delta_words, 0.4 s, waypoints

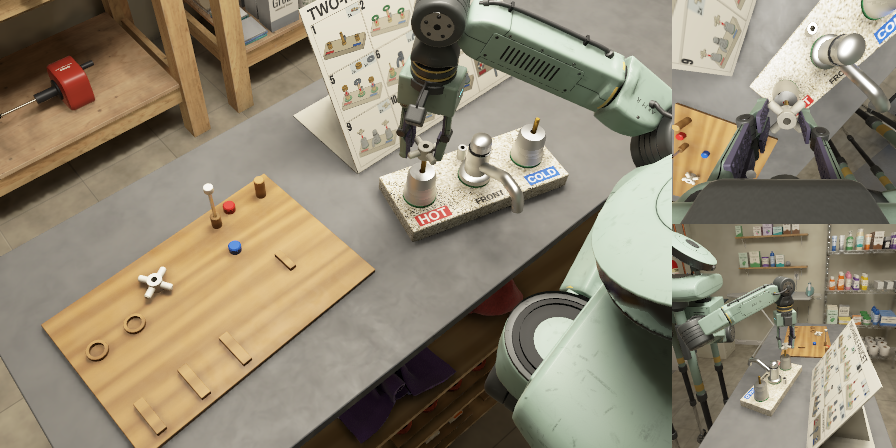R 124 790 741, 0 100 0, 92 0 -39, 38. Base. Camera 943, -1 80 60, 100 1 0

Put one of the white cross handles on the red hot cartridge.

R down 25 close 9 B500500500
